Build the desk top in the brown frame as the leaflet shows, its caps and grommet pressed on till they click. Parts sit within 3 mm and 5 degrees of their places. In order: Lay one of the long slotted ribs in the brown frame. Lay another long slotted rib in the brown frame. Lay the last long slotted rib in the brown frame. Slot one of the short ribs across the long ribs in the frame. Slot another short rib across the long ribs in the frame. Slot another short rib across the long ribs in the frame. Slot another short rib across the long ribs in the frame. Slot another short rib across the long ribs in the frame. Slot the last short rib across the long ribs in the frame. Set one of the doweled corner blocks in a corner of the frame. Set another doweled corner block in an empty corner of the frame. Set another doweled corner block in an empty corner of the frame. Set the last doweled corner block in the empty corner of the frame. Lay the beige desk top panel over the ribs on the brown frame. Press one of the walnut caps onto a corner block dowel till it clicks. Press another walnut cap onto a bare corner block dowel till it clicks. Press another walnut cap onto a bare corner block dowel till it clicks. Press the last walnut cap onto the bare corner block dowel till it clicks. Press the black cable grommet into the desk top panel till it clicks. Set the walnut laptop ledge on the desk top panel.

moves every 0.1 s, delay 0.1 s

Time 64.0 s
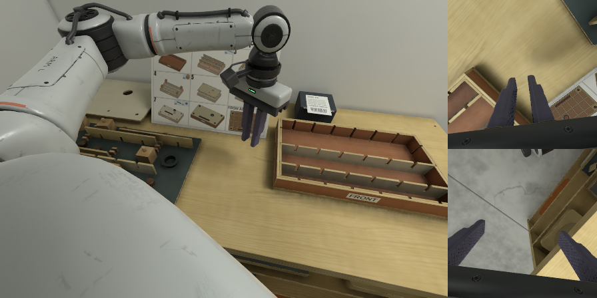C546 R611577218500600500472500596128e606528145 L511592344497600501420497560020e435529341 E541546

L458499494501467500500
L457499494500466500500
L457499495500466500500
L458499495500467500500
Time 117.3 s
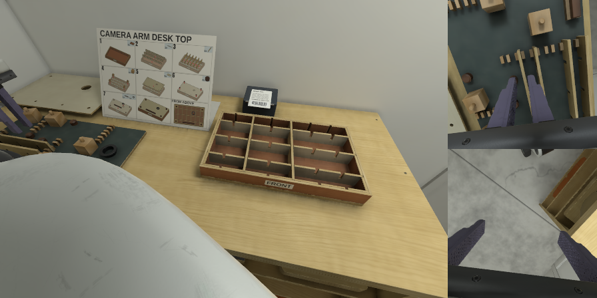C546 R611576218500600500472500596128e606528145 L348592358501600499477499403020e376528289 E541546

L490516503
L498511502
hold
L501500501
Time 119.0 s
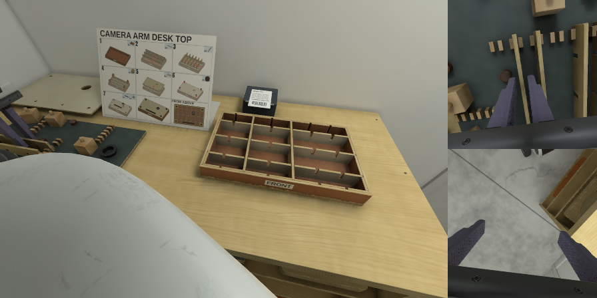C546 R611576218500600500472500596128e606528145 L345607358499600499479499402020e376532291 E541546

hold
hold
hold
hold
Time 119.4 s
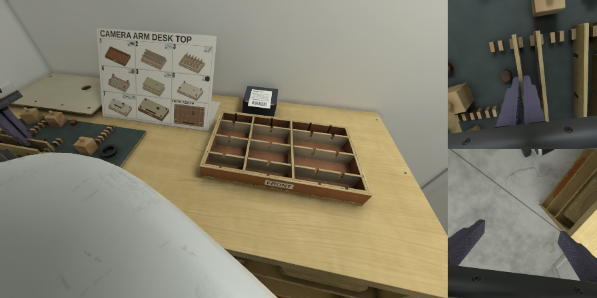C546 R611576218500600500472500596128e606528145 L345607358499600500479500402005e376532290 E541546

hold
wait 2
L500489500
L500478500
L500467500
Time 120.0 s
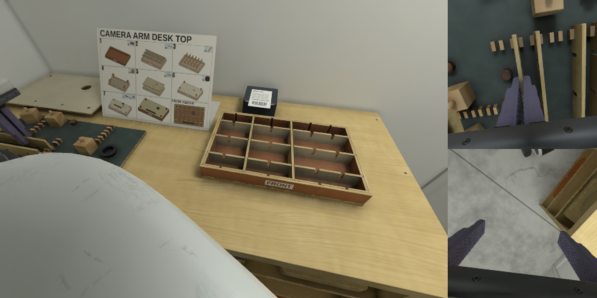C546 R611576218500600500472500596128e606528145 L345602358499600500480500402005e376531290 E541546

L503461500500501500500
L519468499500505499500e498494494
L538479498500511499500
L553489497500516498500
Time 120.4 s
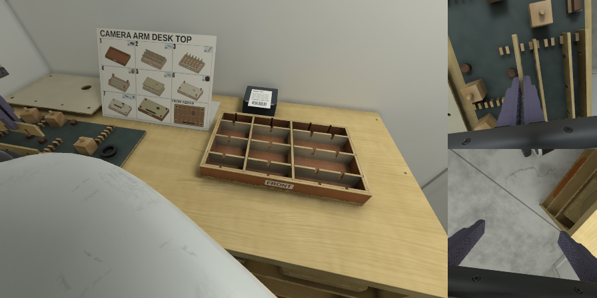C546 R611576218500600500472500596128e606528145 L354588358500600501471501404005e375528286 E541546

L563496496499518497500
L567499496500519497500
L568500496500520497500
L568499496500520497500
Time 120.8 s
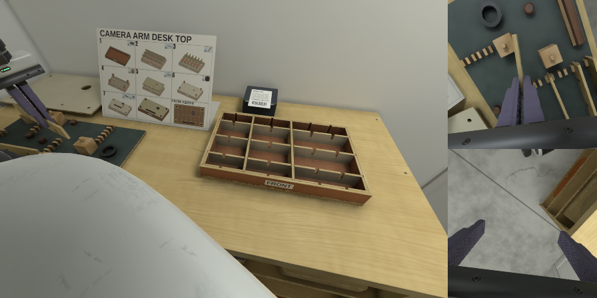C546 R611576218500600500472500596128e606528145 L385587356503600500442502418005e374527282 E541546

L568499496500520496500
L569500496500520496500e503508515
L568500496500520497500
L568499496499519497500
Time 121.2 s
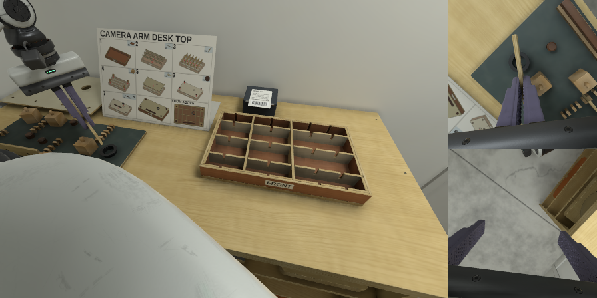C546 R611576218500600500472500596128e606528145 L411586355506600500423504437005e376529287 E541546

L568499496499519497500
L567499496500520497500
L567499495500520497500
L567499495500519497500
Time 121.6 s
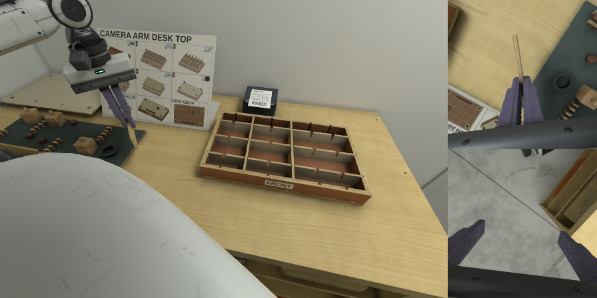C546 R611576218500600500472500596128e606528145 L441586353509600497408507462005e382531303 E541546

L567499496501519497500
L567499496501519497500
L566499495500519497500
L566499496500520497500
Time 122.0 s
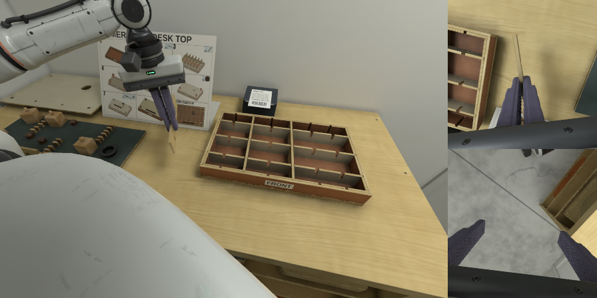C546 R611576218500600500472500596128e606528145 L471585350511599494401510491005e398536323 E541546

L565499496500519497500e548507536
L560500496501517497500e545503528
L550503497501515497500
L530511498500509498500
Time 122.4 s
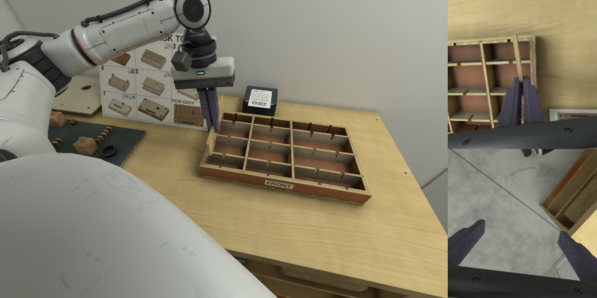C546 R611576218500600500472500596128e606528145 L497586349512599491403513518005e418538336 E541546

L512516499500503499500
L502511500
hold
hold
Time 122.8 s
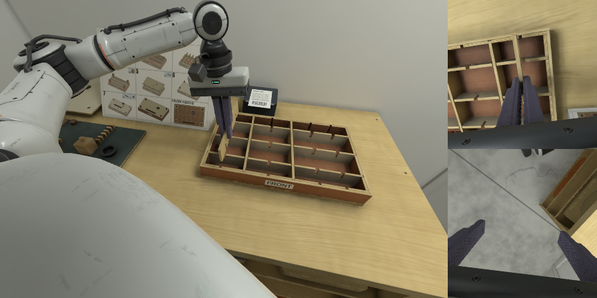C546 R611576218500600500472500596128e606528145 L500590349513599491403514520005e420540336 E541546

hold
L500501500
L500504499
L499506499
L499505499501500501500
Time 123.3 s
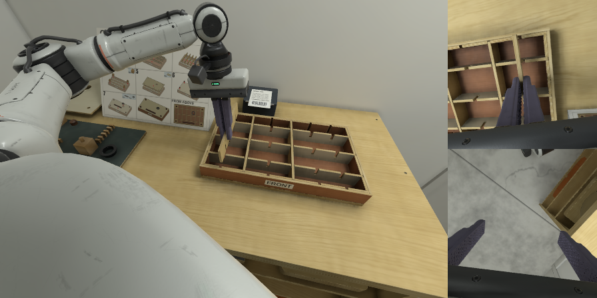C546 R611576218500600500472500596128e606528145 L500592348513599491403514520005e420540336 E541546

L500504500
L500504500500500500500
L498503500499500500500
L496503500498499500500
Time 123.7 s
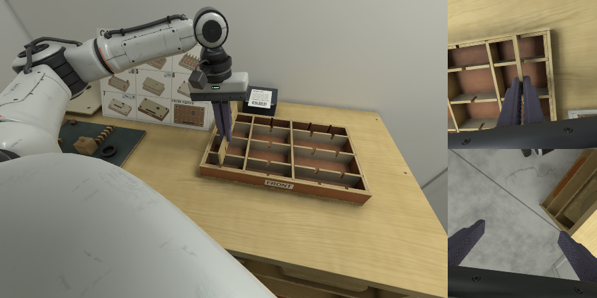C546 R611576218500600500472500596128e606528145 L500593349513599493403514521005e419540336 E541546

L496502500498498501500
L497502500
L500502501500499503500
L502503501501499504500
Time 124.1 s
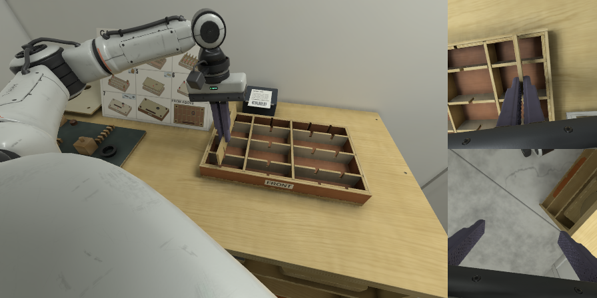C546 R611576218500600500472500596128e606528145 L499594348511599492403513520005e420540336 E541546

L503503502501499503500
L502503502501500501500
L501502502501500499500
L501502502501499498500
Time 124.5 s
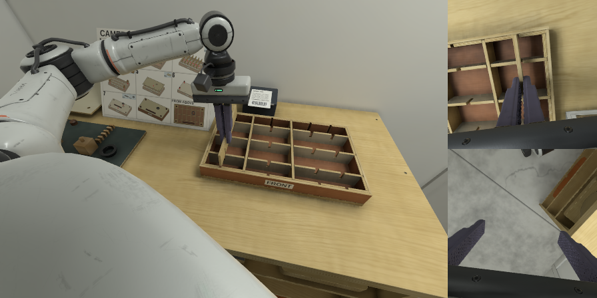C546 R611576218500600500472500596128e606528145 L500595349509599493402510520005e422541337 E541546

L501502502502499498500
L501503502
L500502502501500498500
L498501502501501498500
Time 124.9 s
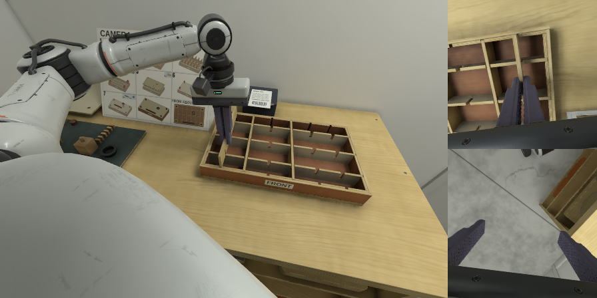C546 R611576218500600500472500596128e606528145 L500596349510599495403511520005e420541337 E541546

L497501503501502499500
L497501502
L498502502501501502500
L499503501502500504500
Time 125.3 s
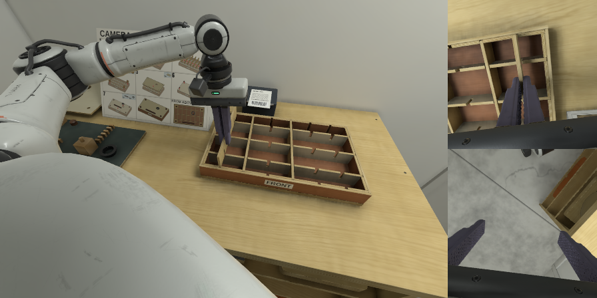C546 R611576218500600500472500596128e606528145 L499596349510599495403510521005e420541337 E541546

L500504500502500506500
L500505500502500505500
L500505500501500504500
L500505500500500503500
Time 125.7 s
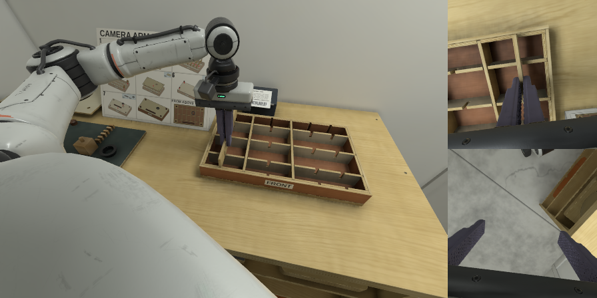C546 R611576218500600500472500596128e606528145 L500598349502600498402503521005e424542338 E541546

L500506500500500503500
L500506499501500503500
L500504498
L500504499
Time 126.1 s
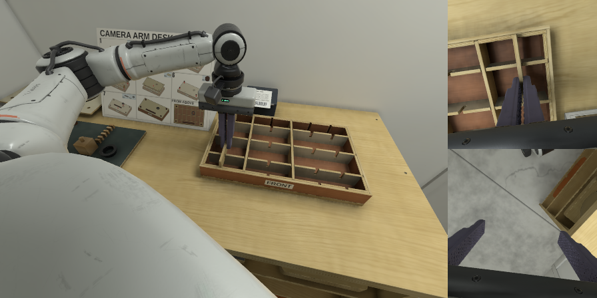C546 R611576218500600500472500596128e606528145 L500600348499600498402499521005e427542339 E541546

L500504501
L500504502
L500504501
L500505501
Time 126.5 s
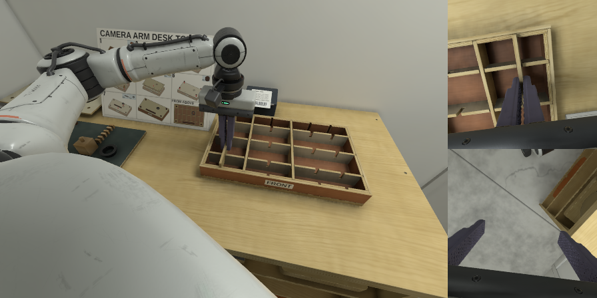C546 R611576218500600500472500596128e606528145 L500602349499600498402499521005e426543339 E541546

L500506500
L500506500
L500506500
L500506500
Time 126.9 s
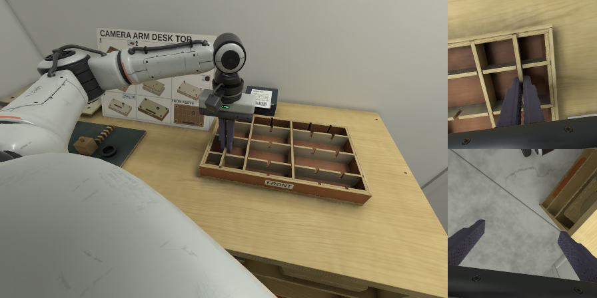C546 R611576218500600500472500596128e606528145 L500604349499600498402499521005e426544338 E541546

L500505500
hold
L500503499499500500500
hold
hold
L500500500500500500500
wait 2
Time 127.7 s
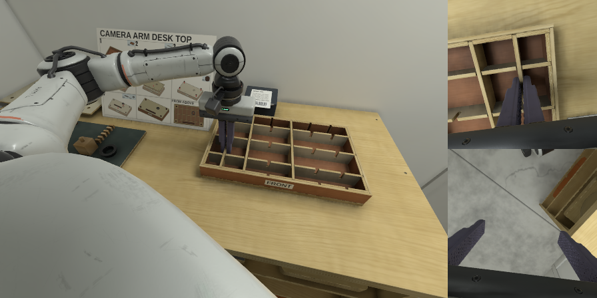C546 R611576218500600500472500596128e606528145 L500605349499600499402500521005e426544338 E541546

hold
L500500500500500500515
hold
hold
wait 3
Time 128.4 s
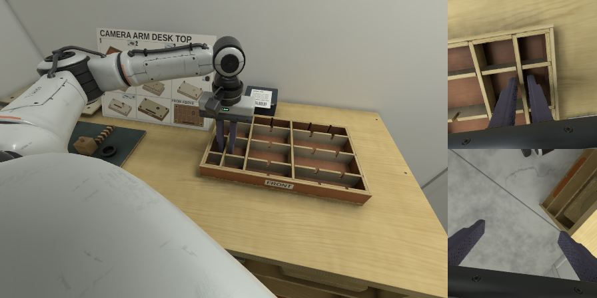C546 R611576218500600500472500596128e606528145 L500605349499600499402500521020e426544338 E541546

L500499500
L500492500
L499482500499500500500
L494473500499498500500
L485470500500495500500
